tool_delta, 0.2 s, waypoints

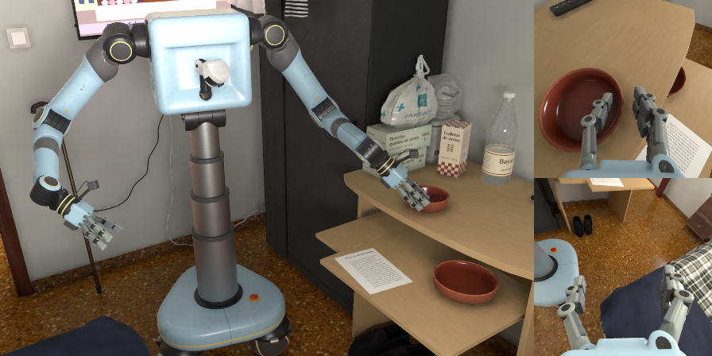R -449 693 1214, 79 59 -13, 3 -25 -97, 104. L 460 683 1366, 71 64 -29, -43 7 -90, 34. Camera 876, -1 40 92, 100 3 0

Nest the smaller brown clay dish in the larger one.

R499500501 L497500503500501501466
